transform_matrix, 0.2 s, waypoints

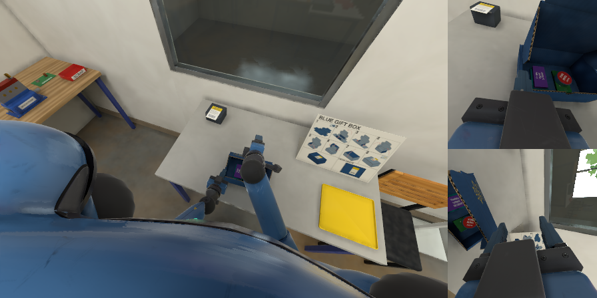R 497 -4 327, 82 1 -58, 58 0 82, 70. L 426 121 108, 91 -7 -40, -8 -100 -1, 0. Base. Head 17 59. Camera 95 21 925, 49 15 -86, 29 -96 0
right matrix: -0.007 0.576 0.817 0.497 1.000 0.003 0.007 -0.004 0.002 0.817 -0.576 0.327; gripper: 0.070
left matrix: 0.403 -0.076 0.912 0.426 -0.035 -0.997 -0.067 0.121 0.914 -0.005 -0.405 0.108; gripper: 0.000
base: 0.000 0.000 0.000
head: 0.297 1.028

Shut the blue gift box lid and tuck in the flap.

right matrix: -0.014 0.577 0.817 0.494 1.000 0.007 0.012 -0.005 0.002 0.817 -0.577 0.318
left matrix: 0.405 -0.075 0.911 0.432 -0.035 -0.997 -0.067 0.117 0.914 -0.005 -0.407 0.098
head: 0.294 1.028
